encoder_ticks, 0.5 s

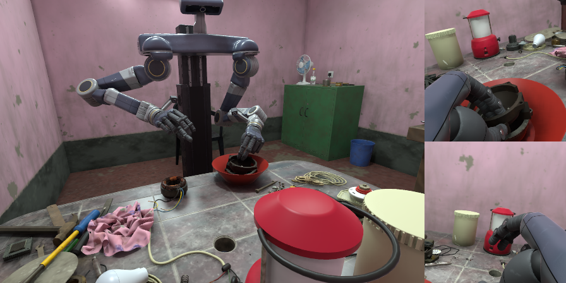R joints 106 70 -133 130 -67 -21 145, 415 -188 187, 60 51 -62, 77 -15 62, 52, tips 15 13 124, 24 80 126, 7 80 125, -10 40 66, -22 39 59. L joints 34 -23 -35 118 38 -53 -26, 392 11 71, 19 -57 -80, -91 22 -36, 5, tips 15 -35 124, 23 -56 125, 6 -54 125, -10 -43 56, -22 -42 51. Torso joints 498. Camera 1085 -375 369, -89 35 -29, 38 93 -3
3256,2841,531,3525,1287,1806,3700,52,15,13,124,24,80,126,7,80,125,-10,40,66,-22,39,59,2431,1781,1654,3386,2476,1442,1747,5,15,-35,124,23,-56,125,6,-54,125,-10,-43,56,-22,-42,51,498

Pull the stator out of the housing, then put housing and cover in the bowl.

3256,2840,530,3525,1286,1806,3701,52,15,13,124,24,79,126,6,80,125,-10,40,66,-21,39,59,2426,1781,1659,3385,2479,1444,1746,19,15,-27,124,23,-65,125,5,-64,125,-10,-42,58,-22,-41,53,498
